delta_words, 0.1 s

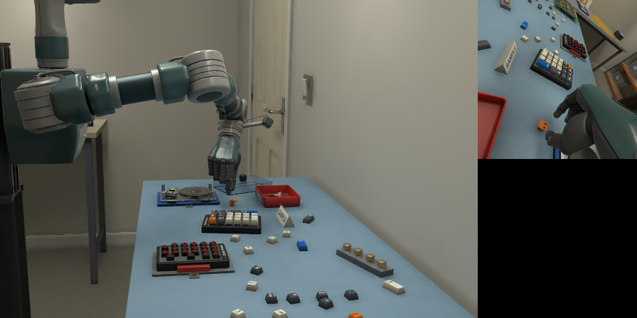R -19 347 1330, 1 100 0, -21 0 -98, 13, tips 15 26 124, 15 66 125, 6 44 74, -10 40 66, -21 39 59. Base. Camera 1246, 0 20 98, 100 -1 0

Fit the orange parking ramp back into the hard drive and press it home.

R down 4 away 1 tipaway 0 close 4t500505499i500496499m500500499r500500499l500500500 B500500500
